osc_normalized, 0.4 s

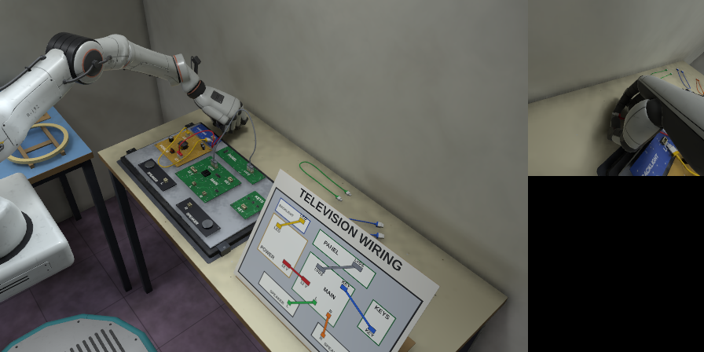R 839 239 3, 18 13 -98, 58 -82 0, 0, tips 25 53 154, 27 78 157, 9 63 90, -14 59 80, -31 59 72. Base. Camera 105 -854 967, 47 58 -67, 78 -63 0

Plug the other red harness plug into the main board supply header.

[0.241, -0.002, 0.010, 0.121, -0.194, -0.082, 1.00, 0.000, 0.000, 0.000, 0.000, 0.000, 0.000, 0.000, 0.004, -0.006, -0.001, 0.009, -0.006, 0.000, 0.000, 0.000, 0.000, 0.000, 0.000]
